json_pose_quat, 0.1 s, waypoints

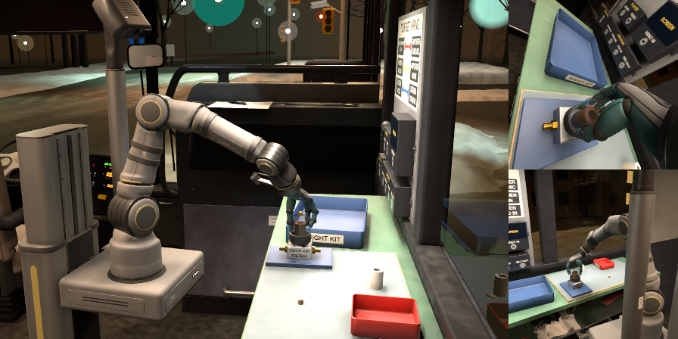R 461 143 969, 0 -1 -100, 59 81 -1, 47, tips 12 10 105, 19 70 105, 4 70 106. Base. Camera 714 -1182 1424, -27 94 -22, 96 27 0
{"arm": {"position": [0.461, 0.143, 0.969], "rotation": [0.001, 0.309, 0.951, -0.007], "gripper": 0.047, "thumb": [0.012, 0.010, 0.105], "index": [0.019, 0.070, 0.105], "middle": [0.004, 0.070, 0.106]}, "base": [0.000, 0.000, 0.000]}

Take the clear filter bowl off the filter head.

{"arm": {"position": [0.462, 0.141, 0.968], "rotation": [0.003, 0.121, 0.993, -0.002], "gripper": 0.033, "thumb": [0.011, 0.027, 0.103], "index": [0.018, 0.053, 0.103], "middle": [0.004, 0.060, 0.104]}}
